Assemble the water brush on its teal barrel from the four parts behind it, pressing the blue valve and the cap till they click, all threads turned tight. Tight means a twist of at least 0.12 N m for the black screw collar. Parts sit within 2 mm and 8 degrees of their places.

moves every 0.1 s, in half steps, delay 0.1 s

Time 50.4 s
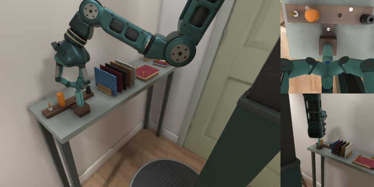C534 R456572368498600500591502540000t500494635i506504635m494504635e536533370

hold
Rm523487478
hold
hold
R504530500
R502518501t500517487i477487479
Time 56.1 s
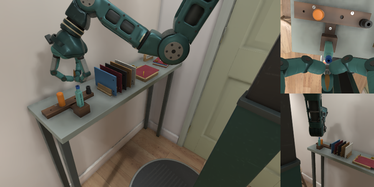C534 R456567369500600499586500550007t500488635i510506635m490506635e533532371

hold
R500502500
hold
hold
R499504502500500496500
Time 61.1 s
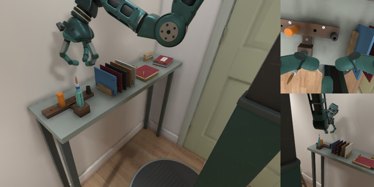C534 R455564394501600500586500550028t500477637i520511636m480511636e530521379

R501602517
R502590504
R501564498
R501540498
R500518500
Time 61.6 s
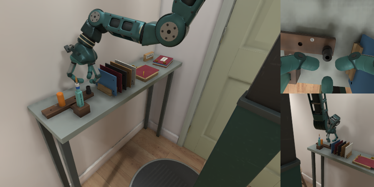C534 R456584396501600500587499550028t500477637i520511636m480511636e531521379

R500506500
R500500500
hold
R500502500
R500514500
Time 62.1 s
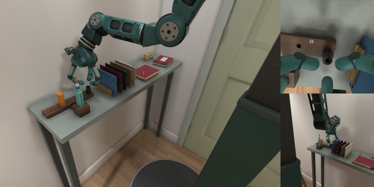C534 R456585396500600500587500550028t500477637i520511636m480511636e531521379

R499528502
R499534502
R500532500
R501526498
R500518500t500504500i498499500m502499500
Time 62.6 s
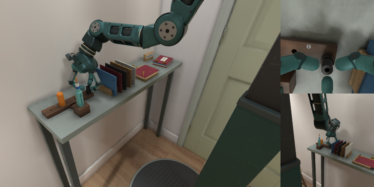C534 R456592397500600500587499550028t500477637i520511636m480511636e530521379

R500510500500498500500t500506500i496498500m504497500
hold
R500500500t500504500i496498500m504497500
Rt500504500i496498500m504497500
Rt500504500i496498500m504497500
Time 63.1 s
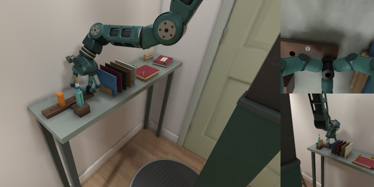C534 R456594397500600500586499550017t500484637i515509637m485508637e529521380

Rt500499500i499500500m505497500
R500498500t500501498i497498498m503498498
R500488500t500504496i493496495m506496495
R500472500t500507495i490494493m508496493
R500444500500498500500t500505497i493496495m506497495
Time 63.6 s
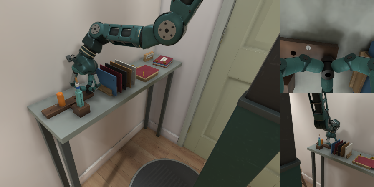C534 R455591397500600500586500550013t500485636i514508636m488507636e530521379

R500420500500494500500
R500398500500484500500i493496495
R501388498500476500500t500505497i492495495m507496495
R500384488500468500500t500506497i491494494m508495494
R500390474498464499500t500506496i491494493
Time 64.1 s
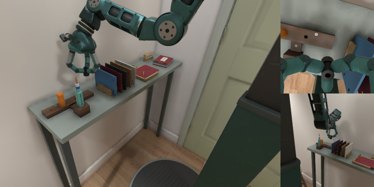C534 R456566396499600501577500563013t500485636i514508636m488507636e529520380

R500414441499462497500i491494493
R502444411499462497500i491494493
R503474395499464497500
R502498400498466499500
R502526423498472499500
